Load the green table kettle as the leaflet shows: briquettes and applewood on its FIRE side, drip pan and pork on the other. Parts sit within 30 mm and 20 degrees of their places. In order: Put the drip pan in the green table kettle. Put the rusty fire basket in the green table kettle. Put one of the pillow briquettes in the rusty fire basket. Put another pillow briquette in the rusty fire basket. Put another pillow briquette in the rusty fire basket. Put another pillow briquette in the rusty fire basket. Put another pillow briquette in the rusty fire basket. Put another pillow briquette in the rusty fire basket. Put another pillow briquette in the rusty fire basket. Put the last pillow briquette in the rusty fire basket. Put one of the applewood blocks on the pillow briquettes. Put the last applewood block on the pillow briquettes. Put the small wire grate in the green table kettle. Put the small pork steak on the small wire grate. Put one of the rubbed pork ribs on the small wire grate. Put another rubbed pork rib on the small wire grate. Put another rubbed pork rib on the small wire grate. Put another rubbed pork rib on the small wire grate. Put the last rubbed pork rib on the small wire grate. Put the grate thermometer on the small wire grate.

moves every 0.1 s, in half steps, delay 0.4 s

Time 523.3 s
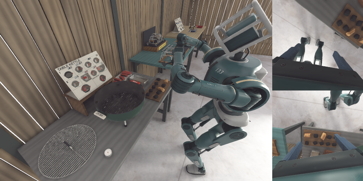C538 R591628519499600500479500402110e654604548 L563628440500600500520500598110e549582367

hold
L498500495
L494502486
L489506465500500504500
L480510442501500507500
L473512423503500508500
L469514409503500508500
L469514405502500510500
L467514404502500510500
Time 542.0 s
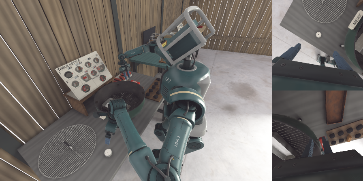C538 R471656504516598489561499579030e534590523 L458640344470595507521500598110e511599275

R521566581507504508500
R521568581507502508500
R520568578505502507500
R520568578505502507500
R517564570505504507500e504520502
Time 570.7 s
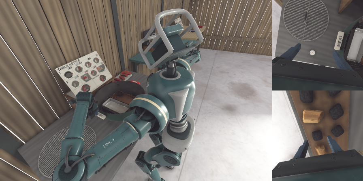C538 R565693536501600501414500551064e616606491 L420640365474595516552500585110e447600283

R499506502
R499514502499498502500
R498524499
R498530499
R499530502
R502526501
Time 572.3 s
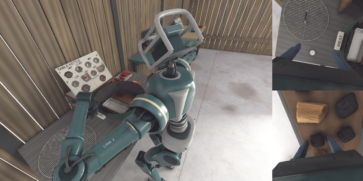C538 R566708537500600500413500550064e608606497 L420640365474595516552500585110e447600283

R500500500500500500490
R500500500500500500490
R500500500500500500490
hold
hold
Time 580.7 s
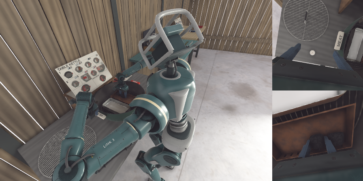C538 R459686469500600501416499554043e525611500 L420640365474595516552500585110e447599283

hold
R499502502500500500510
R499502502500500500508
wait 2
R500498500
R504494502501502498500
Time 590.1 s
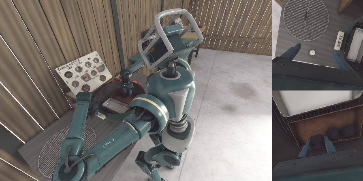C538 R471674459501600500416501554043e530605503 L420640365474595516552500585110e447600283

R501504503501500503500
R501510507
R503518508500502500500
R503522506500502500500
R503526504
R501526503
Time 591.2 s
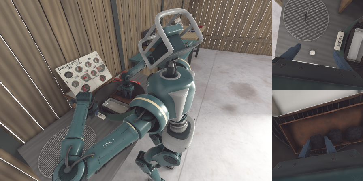C538 R471681460500600500416500555043e531609504 L420640365474595516552500585110e447600283

hold
hold
R502502501500500500510
R502502501500500500508
hold
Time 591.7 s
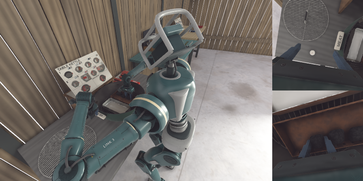C538 R471685462499600500416499555043e532611504 L420640365474595516552500585110e447600283

hold
R498496499
R498488499
R500472500
R504454502
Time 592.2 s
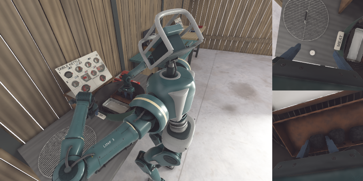C538 R472685462499600500416499555051e532611504 L420640365474595516552500585110e447600283

R514440507501502498500
R530432516e529462513
R546430524502502496513e547458518 Le500500500
R559430533502504496500
R568436538502506496500
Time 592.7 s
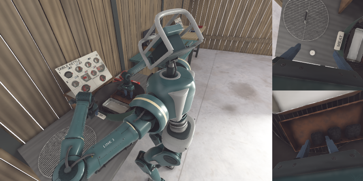C538 R472678462499600500416499555051e533609504 L420640365474595516552500585110e447600283

R575442542505506496500
R582456543505504496500
R586476547503504495500
R588498548503506495500
R588520548505506494500
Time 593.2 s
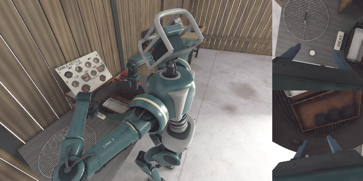C538 R486660470501600502418500558064e547599509 L420640365474595516552500585110e447600283

R584540546505506494500
R579554544505506496500
R575562542504506497500
R573566541505504496500
R572566540505504496500
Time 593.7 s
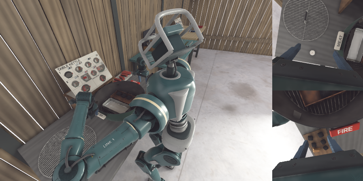C538 R507657481505600506421500561064e573599510 L420640365474595516552500585110e447600283

R572566540504506497500
R572566540504506497500
R572568540505504496500
R565564536504504497500
R554558531504504497500
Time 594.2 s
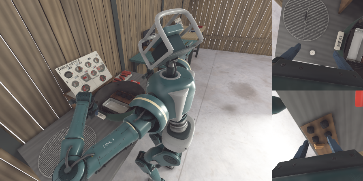C538 R529675494509599510424501565064e595604504 L420640365474595516552500585110e447600283

R536546521
R519530512
R507516504
R502506501
hold
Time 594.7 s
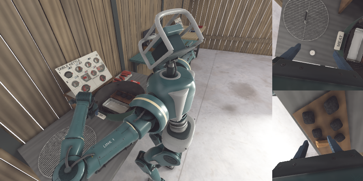C538 R546692503512599512427501568064e607604498 L420640365474595516552500585110e447600283

hold
hold
R500508500502502501500
R498518499
R497528501500502500500
R497534501500502500500
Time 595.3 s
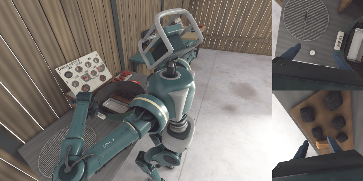C538 R547695504512599512427501568064e607604498 L420640365474595516552500585110e447600283

R500534500
R500530500
R500528500
R500526500
R500520500
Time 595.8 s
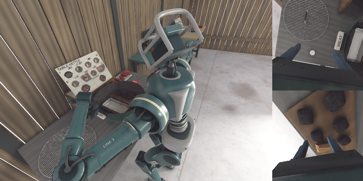C538 R547701504512598513428500569064e604605500 L420640365474595516552500585110e447600283

R500512500500502500460
R499508502500502500460
R500504500500500500460
R500502500500500500460
R500500500500500500460
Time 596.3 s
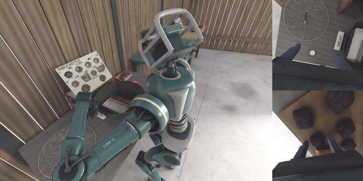C538 R547708504512598513428500569064e600607502 L420640365474595516552500585110e447600283

R500500500500500500490
R500500500500500500490
R500500500500500500490
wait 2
R500492500
R500482500
R496462498
R490444497500498500500
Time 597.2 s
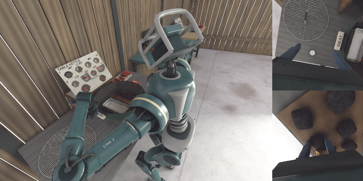C538 R547709504512598512429500570043e599607502 L420640365474595516552500585110e447600283

R476432490
R459426483500498500500
R444424477500496500500
R433424472500494500500
R429426467499494497500
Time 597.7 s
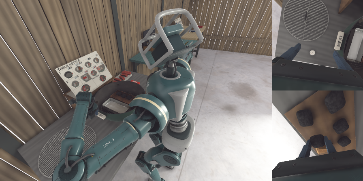C538 R546701504512598513428500570043e602605500 L420640365474595516552500585110e447600283

R428426465499494497500
R431424464500494500500
R432424462
R434426459500496500500e418464523 Le502500501
R435428457500494500500e412456517
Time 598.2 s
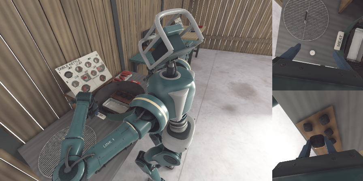C538 R529679497512598513425500566043e596606504 L420640365474595516552500585110e447600283

R433434451500494500500e412462513
R433448442498494499500e402472505
R431466434500492500500e394476499
R432486428500492500500e388480489
R438514425500494500500 Le503492499
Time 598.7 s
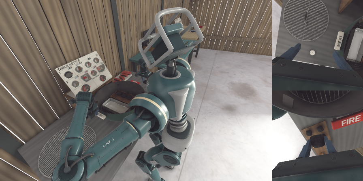C538 R511659486511598514422500563043e576600510 L420640365474595516552500585110e447599283

R441534426500494500500
R448556432499494502500
R456570438499494502500
R465572450
R475564462499498502500
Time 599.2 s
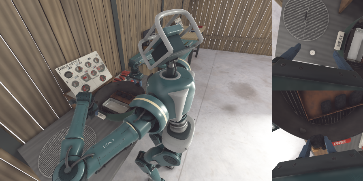C538 R494655467511598515418500558043e547594509 L420640365474595516552500585110e447600283

R486544479
R494526490
R498512499
R500504500500498500500
hold
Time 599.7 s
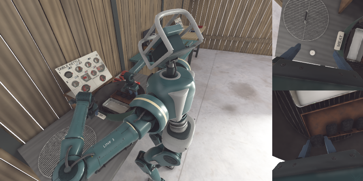C538 R484672453510598515416500555043e527602502 L420640365474595516552500585110e447599283

hold
R497506501
R496512503
R497520501
R498524499
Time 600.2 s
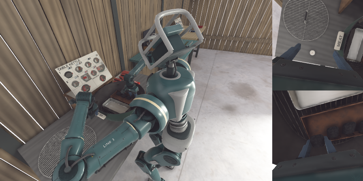C538 R484674452510598515416500554043e526604501 L420640365474595516552500585110e447599283

R500526500
R499526502
R501526503
R503524506
R505518507
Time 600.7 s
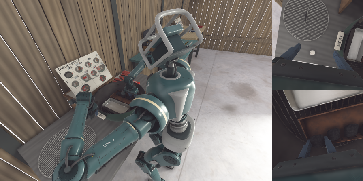C538 R483678453510598515416500554043e525606501 L420640365474595516552500585110e447599283

R503510506
R501504503
hold
hold
R500504500500502500510
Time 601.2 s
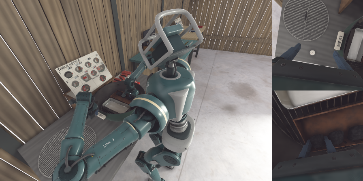C538 R484685454510598515416500554043e526610501 L420640365474595516552500585110e447599283

R500504500500502500508
hold
hold
R500494500
R500486500
R502470501
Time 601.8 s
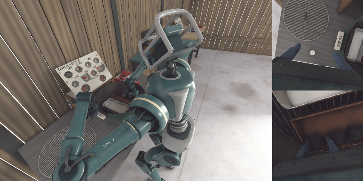C538 R484685454509598515416500555052e526610501 L420640365474595516552500585110e447599283

R505450503
R514432507499502502500
R526420516499504502500
R539416525496506503513e558452523
R553418532496510503500
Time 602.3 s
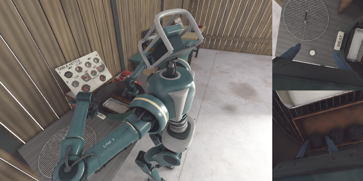C538 R484682454509598515416500555051e526608501 L420640365474595516552500585110e447599283

R565432541495512504500
R575454546495512504500
R582486550494514503500
R581516552494514503500
R576544549494514503500
